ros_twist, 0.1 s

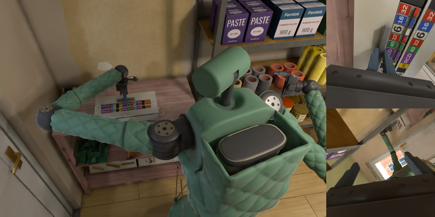R 282 -516 272, 50 86 5, -31 23 -92, 110. L 700 271 99, -1 1 -100, -97 24 1, 11. Base. Camera -461 454 1139, 66 -26 -71, -38 -92 -2

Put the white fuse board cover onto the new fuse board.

right_twist: {linear: {x: 0.000, y: 0.000, z: 0.000}, angular: {x: 0.00, y: 0.00, z: 0.00}}
right_gripper: {position: 0.110}
left_twist: {linear: {x: 0.002, y: -0.006, z: -0.036}, angular: {x: 0.00, y: 0.00, z: 0.00}}
left_gripper: {position: 0.000}
cmd_vel: {linear: {x: 0.000, y: 0.000}, angular: {z: 0.00}}
